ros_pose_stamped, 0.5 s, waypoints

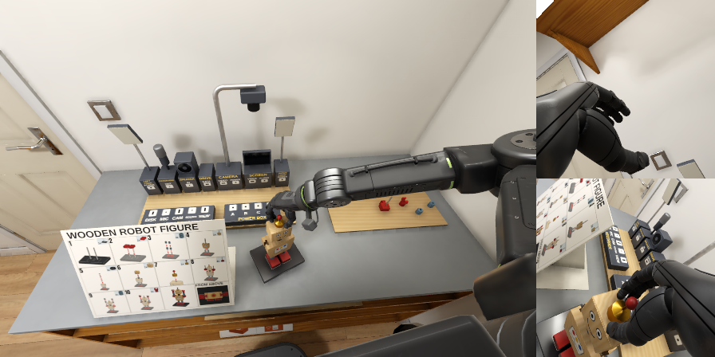R 422 -113 1083, -8 9 -99, 71 71 1, 29, tips 13 18 104, 20 60 105, 5 60 105, -8 34 56, -18 33 50. L 461 362 1430, 78 -19 -59, -62 -13 -77, 50, tips 13 -8 104, 17 -71 106, 3 -70 105, -11 -71 102, -23 -72 92. Base. Head -12 48. Camera 130 -16 1599, 65 -14 -74, -21 -98 0
right_pose: {position: {x: 0.4223, y: -0.1130, z: 1.0830}, orientation: {x: -0.381, y: -0.923, z: -0.025, w: 0.054}}
right_gripper: {position: 0.0292}
right_thumb: {thumb_x: 0.0129, thumb_y: 0.0182, thumb_z: 0.1042}
right_index: {index_x: 0.0200, index_y: 0.0598, index_z: 0.1052}
right_middle: {middle_x: 0.0054, middle_y: 0.0604, middle_z: 0.1051}
right_ring: {ring_x: -0.0082, ring_y: 0.0337, ring_z: 0.0558}
right_little: {little_x: -0.0180, little_y: 0.0329, little_z: 0.0504}
left_pose: {position: {x: 0.4612, y: 0.3624, z: 1.4296}, orientation: {x: -0.644, y: 0.619, z: -0.388, w: 0.228}}
left_gripper: {position: 0.0496}
left_thumb: {thumb_x: 0.0125, thumb_y: -0.0081, thumb_z: 0.1043}
left_index: {index_x: 0.0174, index_y: -0.0707, index_z: 0.1056}
left_middle: {middle_x: 0.0032, middle_y: -0.0698, middle_z: 0.1048}
left_ring: {ring_x: -0.0106, ring_y: -0.0707, ring_z: 0.1022}
left_little: {little_x: -0.0231, little_y: -0.0720, little_z: 0.0917}
base: {forward: 0.0000, left: 0.0000, turn_left: 0.000}
head: {pan: -0.217, tilt: 0.837}

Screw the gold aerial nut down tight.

right_pose: {position: {x: 0.4224, y: -0.1132, z: 1.0830}, orientation: {x: -0.382, y: -0.922, z: -0.025, w: 0.054}}
right_gripper: {position: 0.0172}
right_thumb: {thumb_x: 0.0129, thumb_y: 0.0232, thumb_z: 0.1042}
right_index: {index_x: 0.0201, index_y: 0.0527, index_z: 0.1052}
right_middle: {middle_x: 0.0053, middle_y: 0.0529, middle_z: 0.1052}
right_ring: {ring_x: -0.0083, ring_y: 0.0340, ring_z: 0.0556}
right_little: {little_x: -0.0178, little_y: 0.0329, little_z: 0.0499}
left_pose: {position: {x: 0.4610, y: 0.3623, z: 1.4296}, orientation: {x: -0.643, y: 0.619, z: -0.388, w: 0.229}}
left_thumb: {thumb_x: 0.0125, thumb_y: -0.0082, thumb_z: 0.1042}
left_index: {index_x: 0.0179, index_y: -0.0708, index_z: 0.1056}
left_middle: {middle_x: 0.0032, middle_y: -0.0703, middle_z: 0.1053}
left_ring: {ring_x: -0.0106, ring_y: -0.0710, ring_z: 0.1022}
left_little: {little_x: -0.0232, little_y: -0.0720, little_z: 0.0918}
base: {forward: 0.0000, left: -0.0001, turn_left: 0.000}
